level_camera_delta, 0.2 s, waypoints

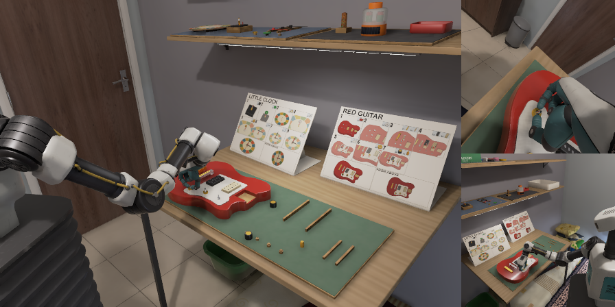R -204 665 1171, 0 100 0, -77 0 64, 5, tips 17 32 107, 18 60 108, 7 45 63, -10 43 56, -22 42 51. Base. Camera 1504, -3 41 91, 100 8 0

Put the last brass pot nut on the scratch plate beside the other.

R500503497500551500495t501509496i502489494m500500500r500500500l501500500
